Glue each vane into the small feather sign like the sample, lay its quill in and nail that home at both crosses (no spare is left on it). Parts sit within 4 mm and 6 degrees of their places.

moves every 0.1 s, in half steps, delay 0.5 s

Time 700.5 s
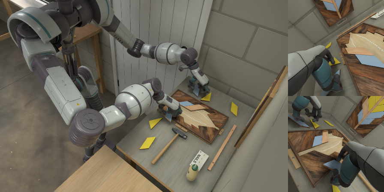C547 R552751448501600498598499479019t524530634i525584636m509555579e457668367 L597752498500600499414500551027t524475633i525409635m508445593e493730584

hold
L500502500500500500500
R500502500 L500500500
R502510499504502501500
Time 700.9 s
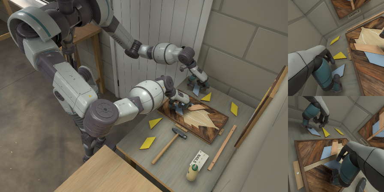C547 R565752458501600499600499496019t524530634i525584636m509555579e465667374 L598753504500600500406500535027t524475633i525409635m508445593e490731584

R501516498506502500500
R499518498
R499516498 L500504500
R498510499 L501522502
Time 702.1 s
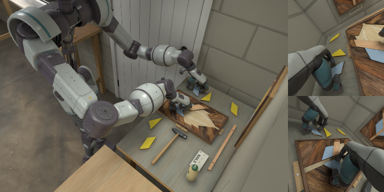C547 R565756458501600502600499496019t524530634i525584636m509555579e463670374 L598760505500600500406500535027t524475633i525409635m508445593e488733584

Rt500499500i500501500 Lt500492500
Lt500496500i501505500
Rt500498500 Li501505500
Rt500497500i499504500m500499503 Lt500503500i500501500
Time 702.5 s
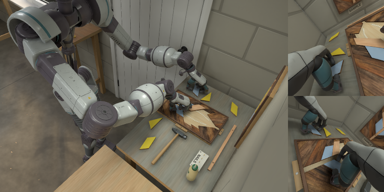C547 R565756457501600502600499496019t524530634i525584636m509555579e463670374 L598762505500600500406500535027t524475633i525409635m508445593e487733584

Rt500495499i499507499m500500507 Lt500499499i500503499m500500499
Rm500500507 Lt500493498i501508497m500501496
Rt500498500m500500508 Lt501490497i502510496
Rm500500507 Lm500500496
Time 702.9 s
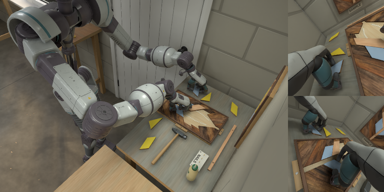C547 R565756457501600502600499496020t524529634i526585636m509555579e463670374 L598761505500600500406500535019t524469633i526415635m508445593e487733584

Rt500501500m500500505 Lt501489497i502511496m500500496
Lm500500496
Rm500500501 Lm500500496
hold
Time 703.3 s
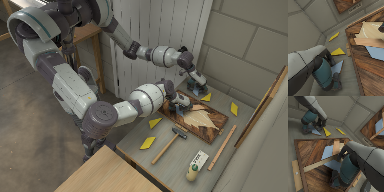C547 R565756457501600502600499496028t524525633i525591635m509555587e463670374 L598761505500600500406500535018t524470633i526416635m508446590e487733584

Lm500500496
R499496498 L499498498
R494478493500502500500 L495478491500498500500m500500497
R485460484500504500500t500499500e489474478 L491458478499496498500m500499498
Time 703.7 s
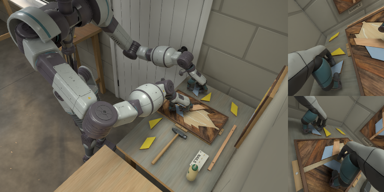C547 R565756457501600502600499496027t524525633i525592635m509555592e463670374 L598761505500600500406500535018t525469634i526416635m508446585e488733584

R463464461500510500500e470476463 L478458446499492496500
R440486439501518502500e446490451 L463476417499488496500
R427502424501520502500e432502445 L455488399501486496500
R428498419500520500500e428498446 L458486394500486494500
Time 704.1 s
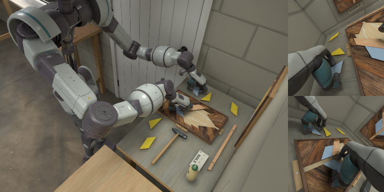C547 R564755457501600502600499496027t524525633i525592635m509555592e462670373 L598760504500600500406500535018t525470634i526416635m509446581e488733584

R429500421498518501500e424496449 L458492394498486494500
R428502425499516502500e423494452 L457498398499486496500
R428502425499516502500e422492456 L457498398500486494500
R429504423498520501500e421494459 L455500397500484494500
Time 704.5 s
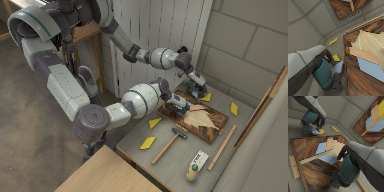C547 R554750445502600502599499485028t524525633i525592635m509555592e452667363 L592754489503600499404503527019t525470634i526416635m508445580e487737572

R429504423498522501500e422494463 L455502397500482494500e508498435
R427506424499522502500e421494467 L458504400500482494500e536482460
R430504425499522502500e421492471 L468502422500486494500e532482468
R433504430499522502500e424490475 L477502444499492496500e521488471
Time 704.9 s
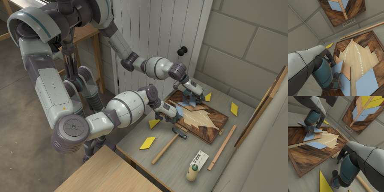C547 R538750428502600501596499472028t524525633i525592635m509555592e435666352 L583752467507600499402507517019t525470634i526416635m508445580e484741554

R446504443501516502500e438492481 L487504470e512494484
R461502459498512501500e457492488 Le505496496
R481500478498506501500
R494502493
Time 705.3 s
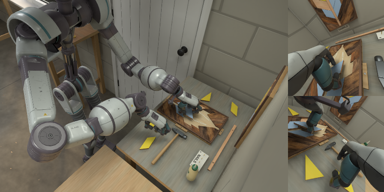C547 R523751411502600500590498457028t524525633i525592635m509555592e418664344 L575752446512599500401512504019t525470634i526416635m508445579e488739542

R500504500
hold
hold
hold
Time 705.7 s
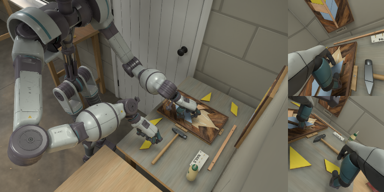C547 R514751402502600500586498449028t524525633i525592635m509555592e408663341 L573753442513599500401513503019t525470634i526416635m508445579e490738540

L500508500500498500500
L500516500501498502500
L500518500
L500514500
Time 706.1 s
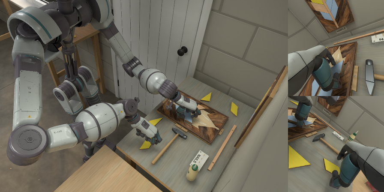C547 R514751402501600500586499449028t524525633i525592635m509555592e408663341 L573753442512599500401512503019t525470634i526416635m508445580e490738541

L496508499
L494504500
L497500497501500504500e511496501
R500504500 L499502496500500508500e523488501
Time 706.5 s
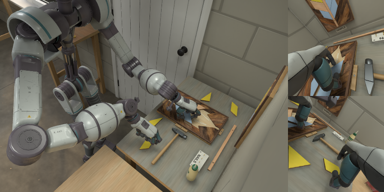C547 R514751402501600500586499449028t524525633i525592635m509555592e408663341 L573755442511599500401511502019t525470634i526416635m508445580e489738540

R500520500 L501502496501500510500e526486503
R500538500498502501500 L501502496500500508500e523486501
R500542500 L501504496501500510500e517490495
R502530499 L501504496500500513500
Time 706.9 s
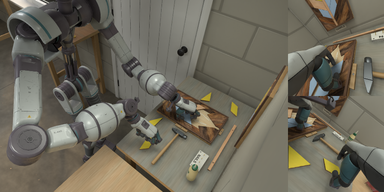C547 R514751402501600499586499449028t524525633i525592635m509555592e408663341 L573757442510599500401510502019t525469634i526416635m508445580e489738540

R500516500 L501500496498500509500
hold
hold
Rt500502500i500498500 Lt501492496i501508497m500499499
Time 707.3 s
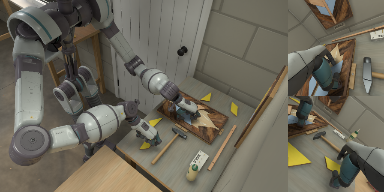C547 R514758402501600499585499448028t524525633i525592635m509555592e409666343 L573757442504600501400504502018t525469634i526416635m508445580e494735541

Rt500505500i501495500 Lt500497499i500503499m500500499
Rt500509500i501492500 Lt500501500i500499500m500501500
Rt500504500i501495500 Lm500501501
Rt500502500i501495500 Lt500502500i500499500
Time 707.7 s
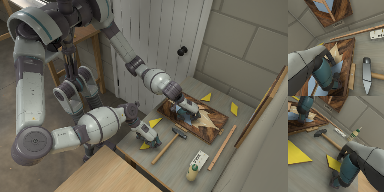C547 R514760402501600499585499448028t524525633i525592635m509555592e409667343 L573758441500600500400500502018t525469634i526416635m508445580e494735539

Rt500498499i500498499 Lt500502500i500499500
Rt500502498i500495498m500500497 Lt500504500i500497500
Rt501507497i501492497m500499496 Lt500505500i499494500m500500505
Rt501509497m500500496 Lt500503500m500500507
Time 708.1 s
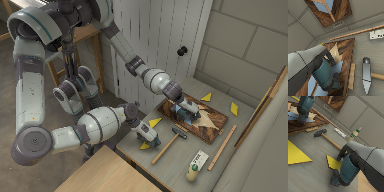C547 R514760402501600499585498448019t524531633i525585635m509555592e409667343 L573757441500600500400500502019t525470634i526415635m509445579e494735539

Rt501510497i502489496m500500496 Lm500500508
Rt500510497m500500496 Lt500500499m500500507
Rm500500496 Lm500500506
Rm500500496
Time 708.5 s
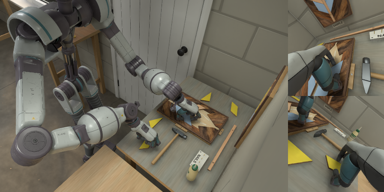C547 R514760402501600499585498448019t525530633i525584635m509555590e409667343 L573757441500600500400500502025t525474634i525412636m508445581e494735539

hold
Rm500500496
L501496502
L502478508
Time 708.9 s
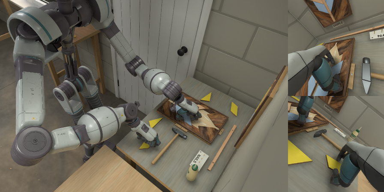C547 R514760402501600499585498448018t525530634i526584635m509554585e409667343 L573757441500600500400500502027t525475633i525409636m508446591e494735539

R502498501m500501498 L506458519500504500500
R507478504500502500500 L515460550500510500500
R520460511500504500500 L523476583501514502500
R546462530500512500500e556498515 L526486603501516502500e513492598
